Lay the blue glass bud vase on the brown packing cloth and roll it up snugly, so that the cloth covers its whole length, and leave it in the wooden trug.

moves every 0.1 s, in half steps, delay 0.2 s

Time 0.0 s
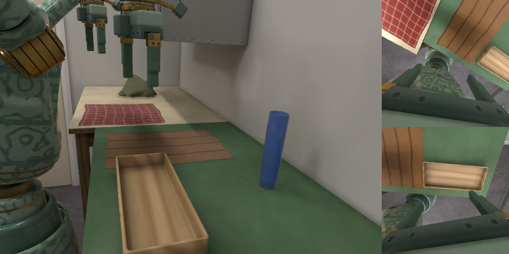C518 R476520381501600500558499419110e421450337 L427513458500600501558501419110e393455522

hold
B495502500
B482506500
B468510500
L489496497 B458513500
B457513500
B465511500
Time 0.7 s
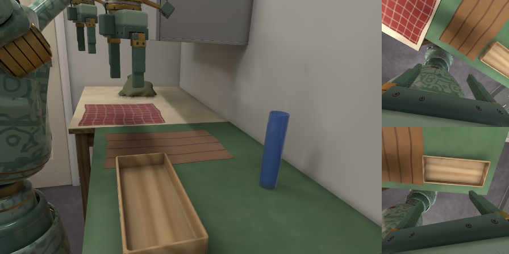C518 R464520377501600500558499419110e409450333 L414513454499600501558501419110e381455518

B480506501
hold
hold
R503500500
hold
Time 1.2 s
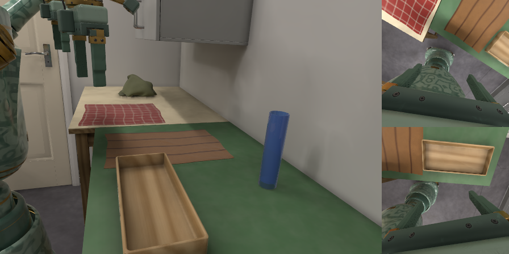C518 R455521374500600500559499419110e399450330 L405513451499600500558501419110e371455515

hold
hold
hold
hold
hold
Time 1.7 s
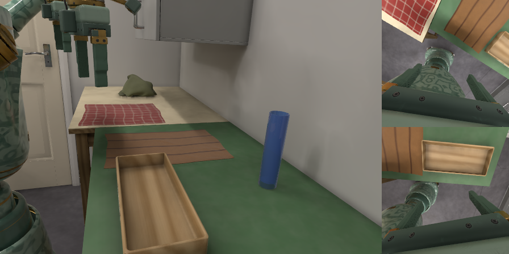C518 R455520374501600500559499419110e399450330 L405513451499600501558501419110e371455515

R514506503503500494500e515518484
R535514506507500490500e534540463
R563524510513500482500e555568447
R584534515518500475500e560578450
R598538518522500471500
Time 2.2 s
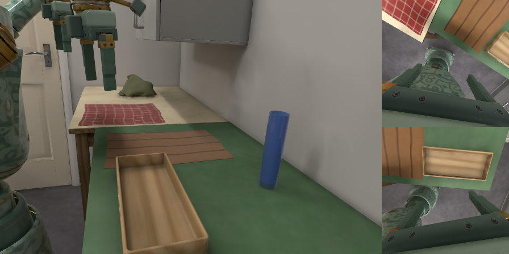C518 R462524375508600505559499419110e406459323 L405513451500600500558501419110e371455515

R602538520523500468500
R604538519523500468500
R604538519523500468500
R607538519524500467500
R607536519524500467500
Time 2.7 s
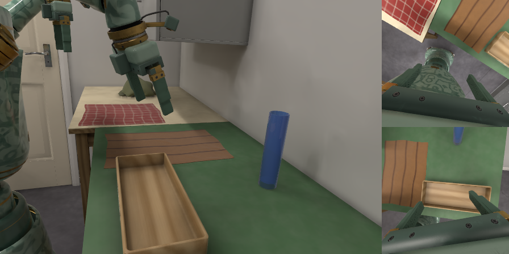C518 R493536380537589527559500419110e421478316 L405513451500600501558501419110e371455515

R605534517524500467500
R603534517523500466500
R604536516523500466500
R603534514523502468500
R599532513523502468500
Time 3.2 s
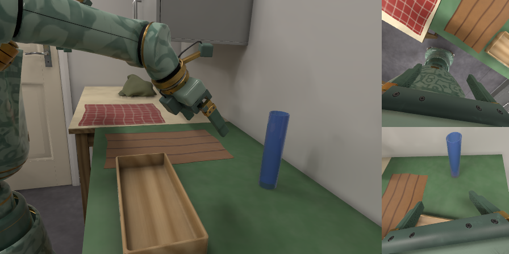C518 R519545384558570542559500419110e433493316 L405513451500600501558501419110e371455515

R590530512521500470500
R569522507515500478500
R545512502511502485500
R523504498
hold
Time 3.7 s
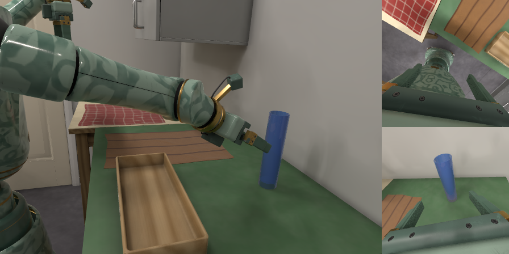C518 R540553388571548552559500419110e443505321 L405513451500600501558501419110e371455515

hold
hold
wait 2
R499496499
hold
hold
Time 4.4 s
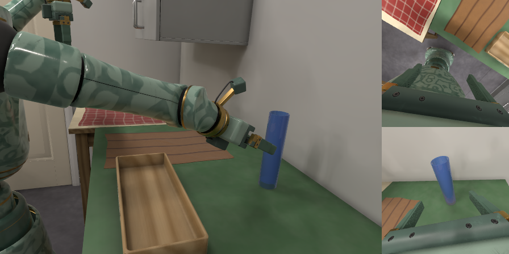C518 R541553387572547552559500419110e444505321 L405513451499600501558501419110e371455515

hold
R510504505500500500476
R522512509
R537520517501500499500
R547526525
R551528529
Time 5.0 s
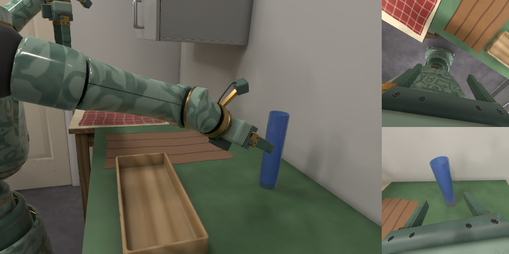C518 R544554389571547552559500419086e447510324 L405513451500600501558501419110e371455515

R547528530
R544526530
R540524529
R530518521
R519510512
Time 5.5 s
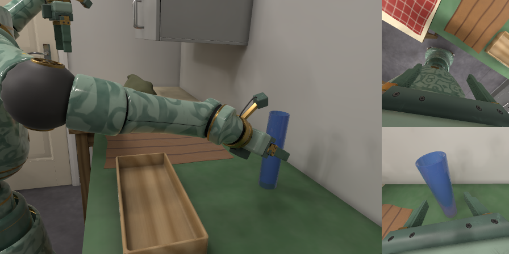C518 R557562397571547552559500419086e456522336 L405513451500600501558501419110e371455515

R508504506
hold
hold
R499498499500500500460
R499498499500500500460
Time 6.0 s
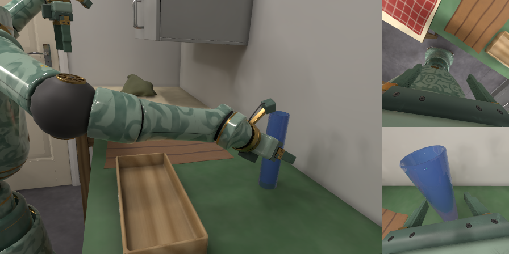C518 R561565399572547552559500419086e458524339 L405513451500600501558501419110e371455515

R499498499500500500469
hold
hold
hold
R500496500
R500486500
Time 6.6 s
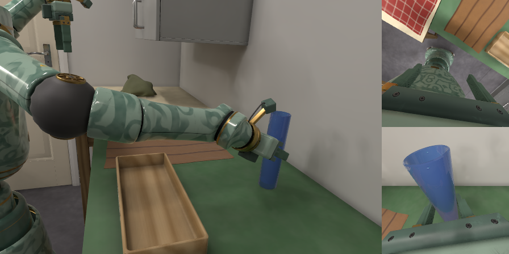C518 R561565399571546552559500419047e458524339 L405513451499600501558501419110e371455515

R500468500
R499442499
R497424500
R491420505497498500500
R478428512491494502500
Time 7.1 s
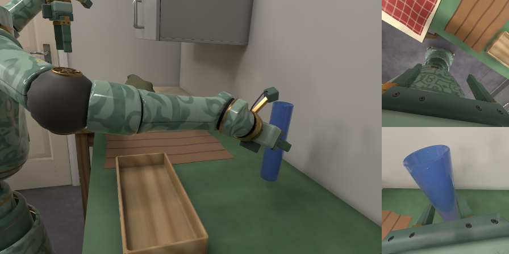C518 R561552399571547552559500419047e458521338 L405513451499600501558501419110e371455515

R454456526479486506500
R430486542468480510500
R413508553460474512500
R401518558456470514500e509486510
R398522558454470515500
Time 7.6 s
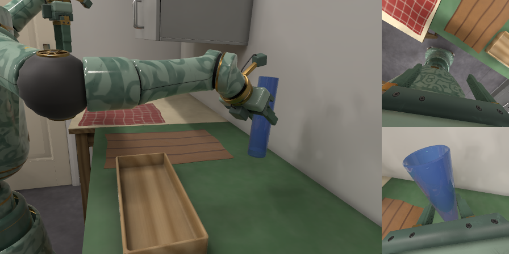C518 R547546408560564548570487430047e458516336 L405513451499600501558501419110e371455515

R397522556453470516500
R397524556453470516500
R399522555453470516500
R397520554453468516500
R397520554453468516500
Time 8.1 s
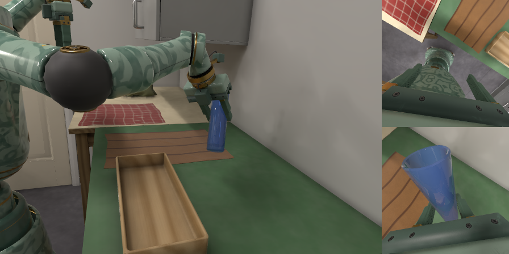C518 R520552423538588528588475460047e464515346 L405513451499600501558501419110e371455515

R397520554451470515500
R399518552451470515500
R399516552451470518500
R400514551451470518500
R400514551453468516500
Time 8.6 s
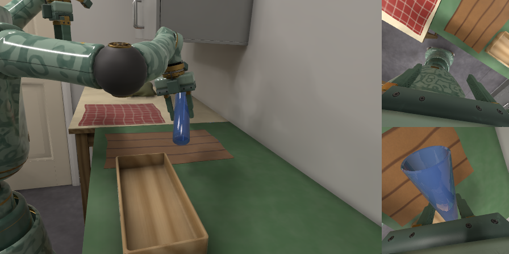C518 R494557437521598493598479497047e473512370 L405513451499600501558501419110e371455515

R403514548453470516500
R415520543458474514500
R430530537466480510500
R455548522479488506500e484506569
R478560509490494504500e492528532
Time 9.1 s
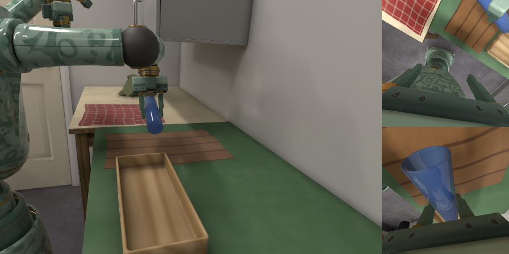C518 R470563450514590459596497527047e472504402 L405513451499600501558501419110e371455515

R491566502e497546511
R496564501
R499548501
R500530500
R499512499
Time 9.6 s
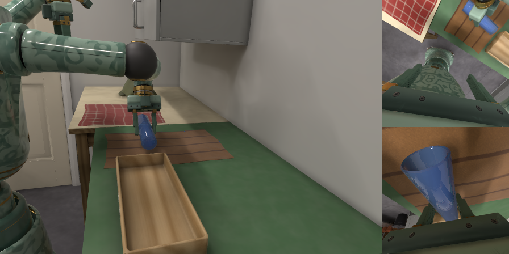C518 R468580452514588455596500529047e470515407 L405513451499600501558501419110e371455515

hold
hold
R500498500
R501500499
R506504497
R507504496
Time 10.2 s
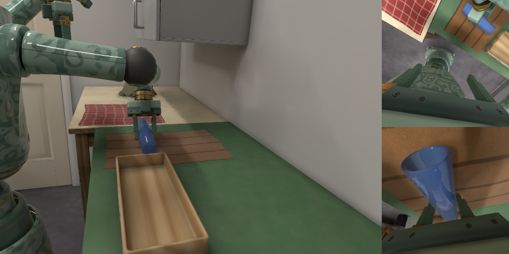C518 R468582451514588455596500529047e470516406 L405513451499600501558501419110e371455515

R506506497
R501508499
R499508501
R499508501
R497508500
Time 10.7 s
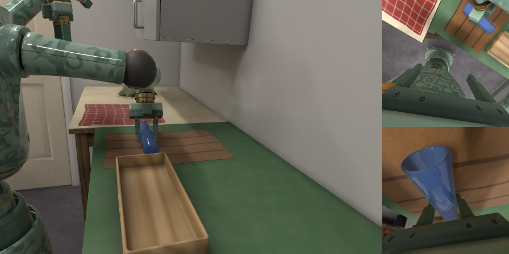C518 R469584451514588455596500529047e470518406 L405513451499600501558501419110e371455515

R500496500500500500500
R500492500
hold
hold
hold
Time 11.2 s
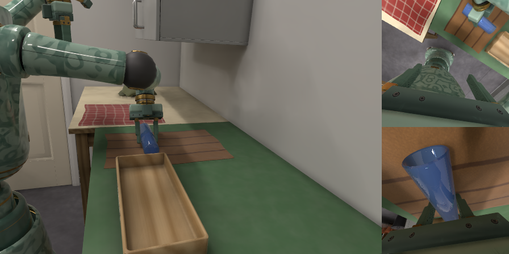C518 R469584451514588455596500529047e470518406 L405513451499600501558501419110e371455515

hold
R499498499501500501519
hold
hold
hold
hold
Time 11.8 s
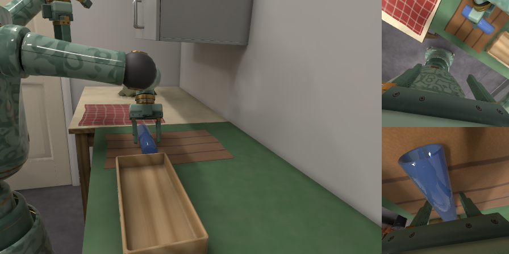C518 R469584451513588455596501529066e470518406 L405513451500600501558501419110e371455515

R499490499
R499478499
R499460499
R499444499
R487444495507500502500
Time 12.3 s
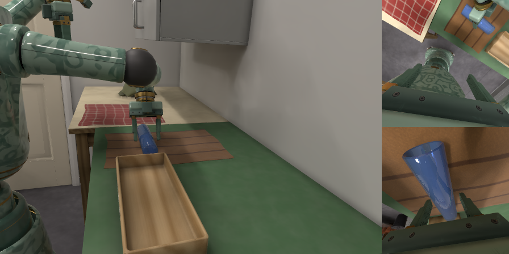C518 R469580451513589455596501529066e470515406 L405513451499600501558501419110e371455515

R472454493515498505500
R451472488527500508500
R431488484539500513500
R423502481543500515500e509544413
R423508481543500515500e502554417
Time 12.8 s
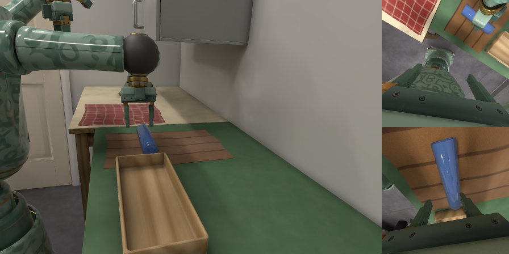C518 R459570449508596474595500530066e473510394 L405513451499600500558501419110e371455515

R440522488533500513500
R461536493521500508500
R480550496510500505500
R492556500
R499546501501500501500
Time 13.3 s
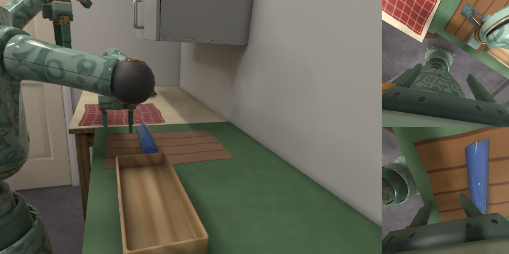C518 R446578446500600500595500530066e472523379 L405513451500600500558501419110e371455515

R500530500
R499514499
hold
hold
R500498500500500500470
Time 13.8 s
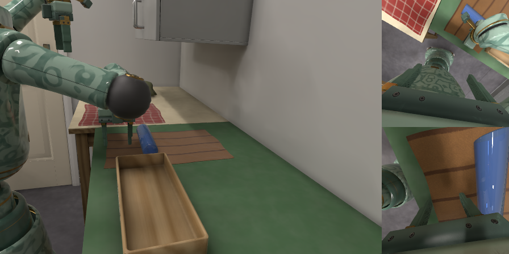C518 R445585446500600501595500530066e471528378 L405513451500600501558501419110e371455515

R500502500
R497508500
R497510500
R497510500
R497510500
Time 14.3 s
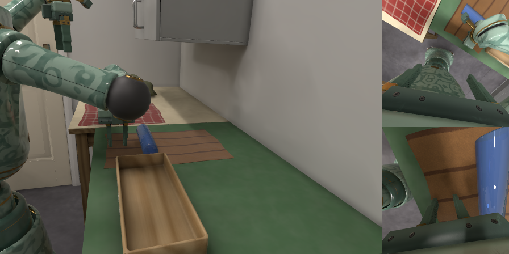C518 R445587446500600501595500530036e471529378 L405513451499600501558501419110e371455515

R500510500
R500510500
R500500500
hold
R500500500
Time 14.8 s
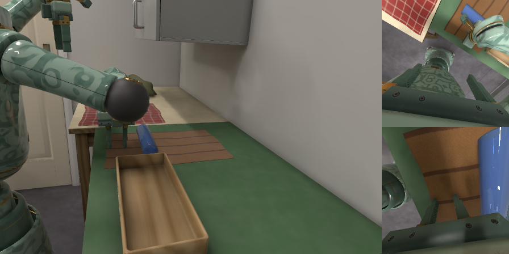C518 R445588446500600501595500530036e471530378 L404513451500600501558501419110e371455515

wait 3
R499502499
R499504499
hold
hold
R500504500500500500490
R503504500500500500490
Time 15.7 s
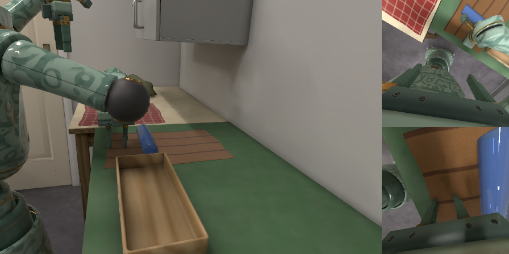C518 R445588446500600501595500530036e471530378 L405513451500600501558501419110e371455515

R504504502500500500490
R504504502500502500490
R506504500500500500490
R506502500500500500492
R507494502500500500492
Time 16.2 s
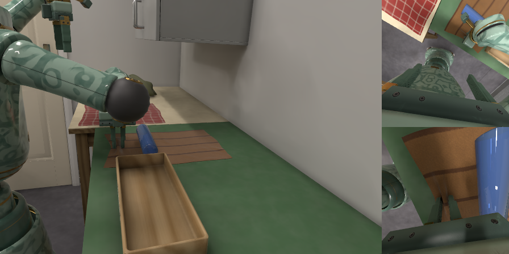C518 R446588446500600501595500530015e471530378 L405513451500600501558501419110e371455515

R508482503500500500495
R513462505
R518446505
R529444508
R538454512
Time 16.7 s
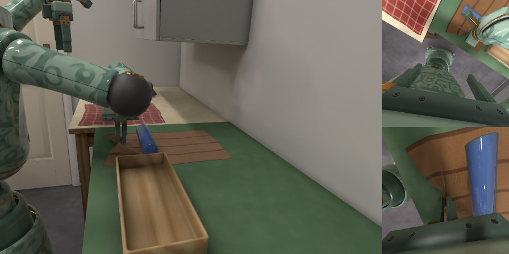C518 R449581447499600501595500530007e472525378 L405513451500600501558501419110e371455515

R550468516
R559480519
R563488521
R563492521
R559500519
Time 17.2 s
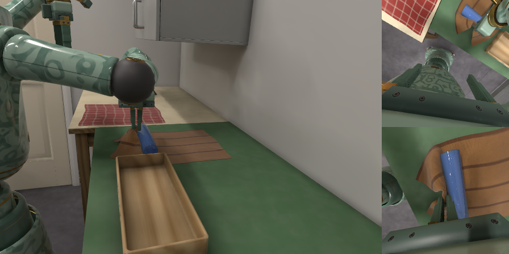C518 R464573452499600501595501530007e473520380 L405513451500600501558501419110e371455515

R557504518
R557506518
R554508518
R549512518
R546514515
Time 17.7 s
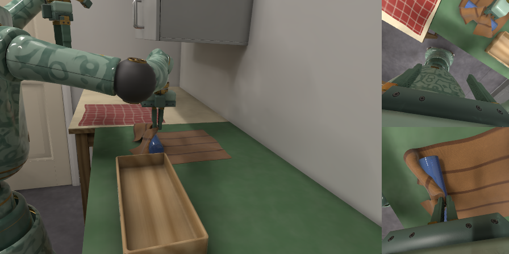C518 R480574456499600500595501530007e473521385 L405513451500600501558501419110e371455515

R542516513
R535520511
R528522510
R522524509
R517524506
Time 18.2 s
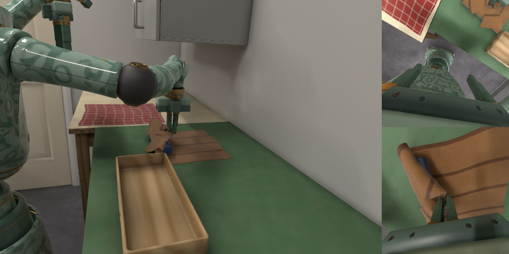C518 R491579460499600500595501530007e472524390 L405513451500600501558501419110e371455515

R514522503
R508514503
R504510502
hold
hold
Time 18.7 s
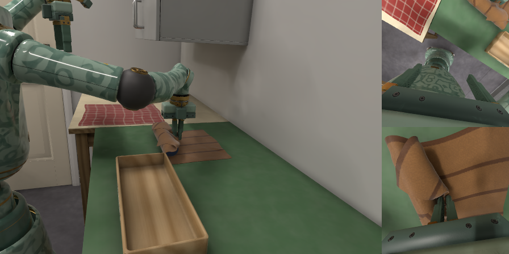C518 R494584461499600500595501530007e471527392 L405513451500600501558501419110e371455515

hold
hold
hold
hold
hold
